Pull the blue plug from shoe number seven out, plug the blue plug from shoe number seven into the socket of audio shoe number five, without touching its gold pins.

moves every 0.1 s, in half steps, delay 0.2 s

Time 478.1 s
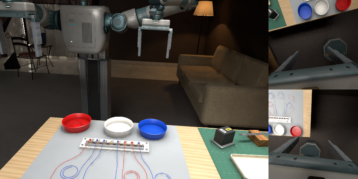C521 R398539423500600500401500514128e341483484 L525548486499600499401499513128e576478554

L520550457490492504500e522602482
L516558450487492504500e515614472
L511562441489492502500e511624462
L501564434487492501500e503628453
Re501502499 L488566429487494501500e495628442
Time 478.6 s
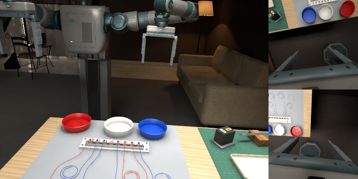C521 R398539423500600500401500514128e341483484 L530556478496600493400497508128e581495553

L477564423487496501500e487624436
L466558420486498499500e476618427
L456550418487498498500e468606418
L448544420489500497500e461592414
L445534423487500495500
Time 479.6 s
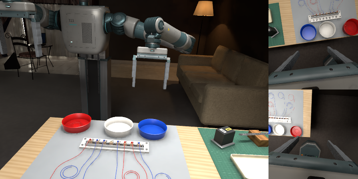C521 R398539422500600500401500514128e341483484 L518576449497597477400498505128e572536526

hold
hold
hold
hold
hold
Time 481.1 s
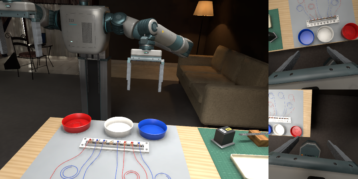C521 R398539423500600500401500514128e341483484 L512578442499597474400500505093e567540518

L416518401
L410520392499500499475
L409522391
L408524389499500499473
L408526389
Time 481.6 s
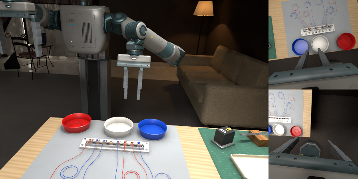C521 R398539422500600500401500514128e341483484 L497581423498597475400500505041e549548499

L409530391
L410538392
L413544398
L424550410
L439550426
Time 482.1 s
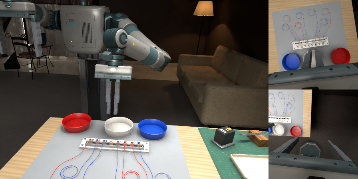C521 R398539423500600500401500514128e341483484 L481587403498597476400500505014e531550485

L459548450
L477540472
L491530487
L496518496
hold
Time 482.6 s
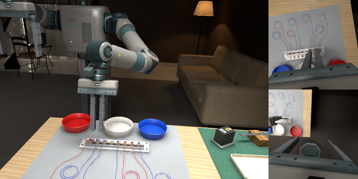C521 R398539423500600500401500514128e341483484 L471596391499597475400500505014e516552477

L499504501
hold
hold
hold
hold
hold
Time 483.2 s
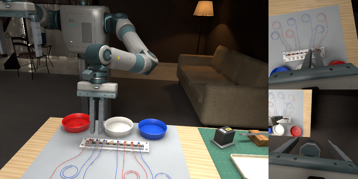C521 R398539423500600500401500514128e341483484 L471598390499597475400500505014e515553477

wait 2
L501506501
L501514501499500501500
L500522503
L500528503
L500528503
L499526501
L499522501
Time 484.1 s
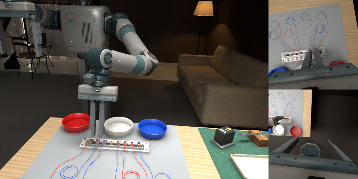C521 R398539423500600500401500514128e341483484 L471602390498597474400500505014e516555478

L499518501
L500514503
L500510503
hold
hold
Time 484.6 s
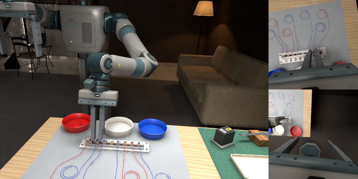C521 R398539423500600500401500514128e341483484 L471605390498597474400500505014e515556479

hold
hold
L499500501
hold
hold
L499500501500502500486
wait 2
L499500501499500499500
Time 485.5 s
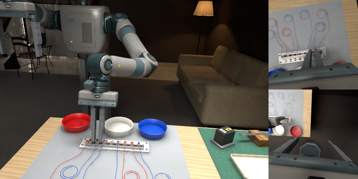C521 R398539423500600500401500514128e341483484 L471606390498597474400499506005e515557479

hold
hold
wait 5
L497496500
L497494500
L497488500
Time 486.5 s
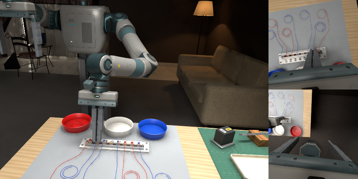C521 R398539423500600500401500514128e341483484 L471606390499597474400500506005e515557479

L497482500
L500474500e506484495
L503468500
L511472500
L523476501
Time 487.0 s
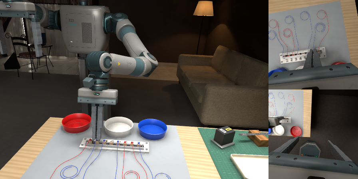C521 R398539423500600500401500514128e341483484 L471602390499596474400500506005e516555478

L535482500
L547490500
L551500499
L548508499
L537514498
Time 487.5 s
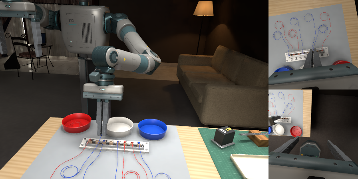C521 R398539423500600500401500514128e341483484 L477599389498596474400500506005e519553479

L525518501
L514518501
L507516502
hold
L500506503
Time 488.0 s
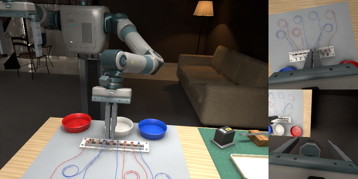C521 R398539423500600500401500514128e341483484 L483602389498596474400500506005e522554481

hold
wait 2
L499502501
L500504503
L500508503
L500508503
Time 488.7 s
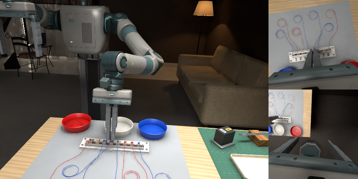C521 R398539423500600500401500514128e341483484 L483603389498596474400500506005e523554481

L500508503
L499510501
L500512503
L500512503
L499514501
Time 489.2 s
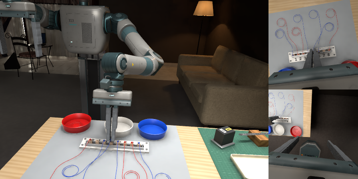C521 R398539423500600500401500514128e341483484 L483604389498596474400500506005e523555481

L499516501
hold
hold
hold
L498510504
L498504504
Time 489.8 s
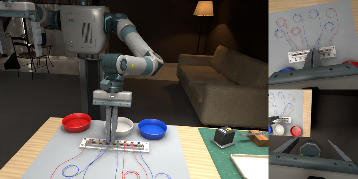C521 R398539423500600500401500514128e341483484 L483605389498596473400500506005e522555482

L498502504
L498500504
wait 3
L498502504
L498506504
L498508504
L498512504
R499502501 L498514504
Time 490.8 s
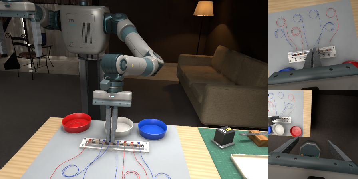C521 R398539423500600500401500514128e341483484 L483605389499596473400500506005e523555482

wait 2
L498512504500500500500
L498512504499500501500
L498510504497500500500
L498510504496500501500
L498512504
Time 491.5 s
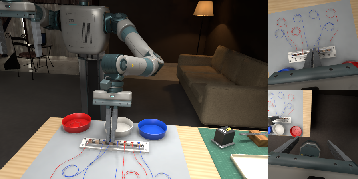C521 R398539423500600500401500514128e341483484 L483605389498596472400500506005e523556482

L498512504496500501500
L498510504
hold
L500512503
hold
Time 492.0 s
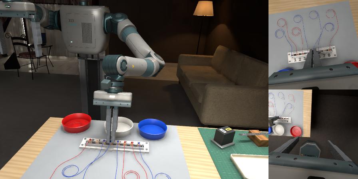C521 R398539423500600500401500514128e341483484 L483606389498595468400500506005e525557484

hold
L500508503
L499504501501500499510
L499502501501500499509
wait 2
L500496503
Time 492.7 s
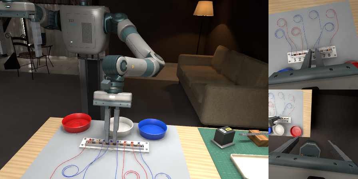C521 R398539422500600500401500514128e341484484 L483606389498595469400500506014e524557484

L500490503
L500482503
L500462508
L501444516499500501536
L501426524
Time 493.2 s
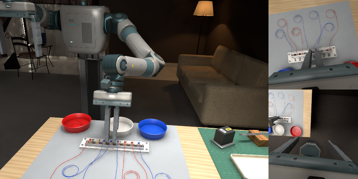C521 R398539422500600500401500514128e341483484 L483604389499595469400500506014e525556483

L500418527501500501540
L500420527500500500540e517464495
L501428524501500499540
L499446520500500500540
L499460514
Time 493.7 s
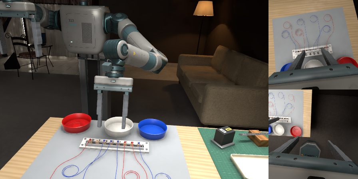C521 R398539422500600500401500514128e341483484 L484591393498595469400500506087e528552483

L501476510
hold
L498496504
hold
hold
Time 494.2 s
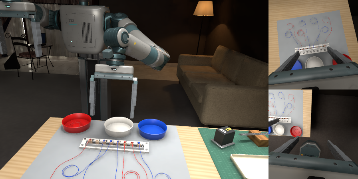C521 R398539422500600500401500514128e341483484 L484583396498595468400500506127e530548483

hold
hold
hold
hold
hold
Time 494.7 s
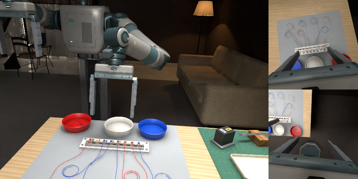C521 R398539422500600500401500514128e341483484 L484583396498595469400500506127e530548483

hold
hold
hold
hold
hold
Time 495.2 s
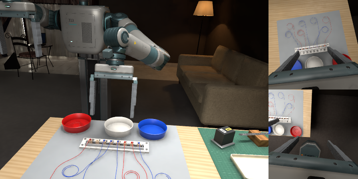C521 R398539422500600500401500514128e341483484 L484583396498595469400500506127e530548483

done
